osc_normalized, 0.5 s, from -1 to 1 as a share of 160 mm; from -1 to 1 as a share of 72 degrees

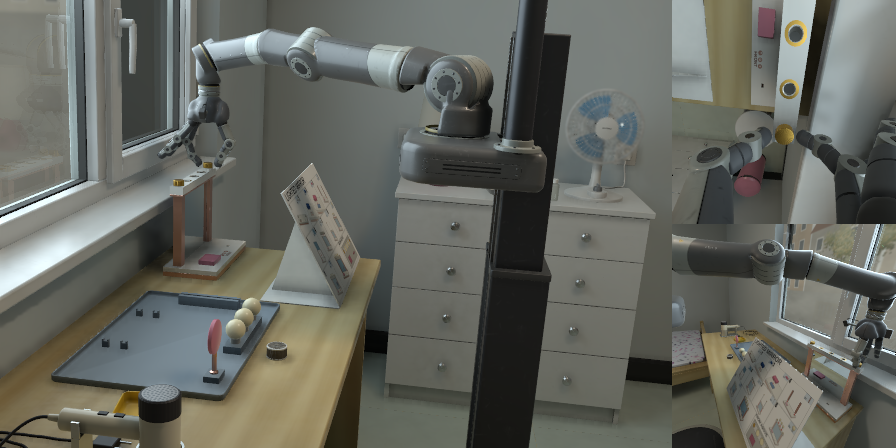R 724 -408 260, 0 0 -100, 100 6 0, 33, tips 0 -29 176, 30 122 159, 0 27 178, -30 120 162. Base. Camera 86 1724 653, 12 -96 -25, -99 -14 5

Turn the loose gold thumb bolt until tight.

[0.002, 0.003, 0.000, 0.001, -0.001, 0.421, 0.57, 0.000, 0.000, 0.000, 0.000, 0.000, 0.000, 0.000, 0.000, 0.000, 0.000, 0.018, -0.010, 0.000, 0.000, 0.000]
